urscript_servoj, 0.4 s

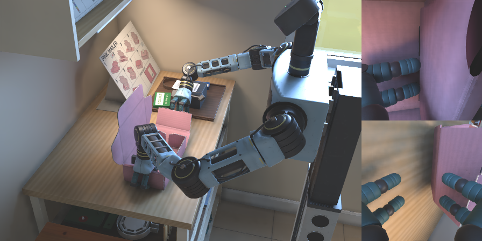R joints 38 59 -53 79 -57 66 90, 482 -235 57, 6 80 -60, 4 60 80, 50, tips 19 -33 118, 19 33 118, -19 33 118, -19 -33 118. L joints 57 21 -74 74 -126 90 137, 508 119 -10, 2 14 -99, 6 99 14, 7, tips 19 14 108, 19 -9 103, -19 -9 103, -19 14 108. Torso joints 764. Base. Camera 114 1158 1062, 20 -79 -58, -97 -25 1
servoj([0.6559, 1.0225, -0.9229, 1.3867, -1.0004, 1.1594, 1.5643]) # right
rq_move(140) # right
set_thumb([0.019, -0.033, 0.118]) # right
set_index([0.019, 0.033, 0.118]) # right
set_middle([-0.019, 0.033, 0.118]) # right
set_ring([-0.019, -0.033, 0.118]) # right
servoj([0.9888, 0.3645, -1.2962, 1.2938, -2.1995, 1.5625, 2.3923]) # left
rq_move(239) # left
set_thumb([0.019, 0.014, 0.108]) # left
set_index([0.019, -0.009, 0.103]) # left
set_middle([-0.019, -0.009, 0.103]) # left
set_ring([-0.019, 0.014, 0.108]) # left
set_torso([0.764])
set_base([0.000, 0.000, 0.0000])

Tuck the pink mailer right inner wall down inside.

servoj([0.6807, 0.9253, -0.9599, 1.4570, -1.0533, 1.0596, 1.6810]) # right
rq_move(139) # right
set_thumb([0.019, -0.034, 0.116]) # right
set_index([0.019, 0.033, 0.117]) # right
set_middle([-0.019, 0.033, 0.117]) # right
set_ring([-0.019, -0.033, 0.117]) # right
servoj([0.9746, 0.3629, -1.2991, 1.2598, -2.1969, 1.5360, 2.3718]) # left
rq_move(228) # left
set_index([0.019, -0.013, 0.109]) # left
set_middle([-0.019, -0.013, 0.108]) # left
set_ring([-0.019, 0.014, 0.109]) # left
set_torso([0.763])
set_base([0.000, 0.000, -0.0001])
